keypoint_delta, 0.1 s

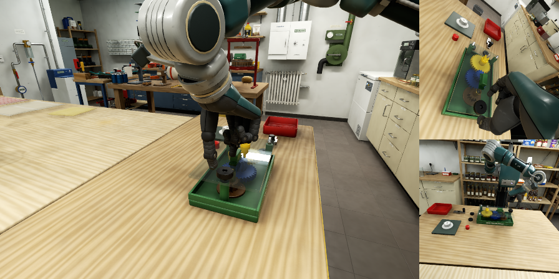R 24 172 349, 0 100 -1, 63 1 78, 27, tips 16 18 124, 15 76 126, 6 44 74, -10 40 66, -21 39 60. Base. Camera 290, 0 37 93, 100 1 0

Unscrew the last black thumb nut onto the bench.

R502513500502501503496501496t500501500i500498500m500500500r500500500l500500500 B500500500
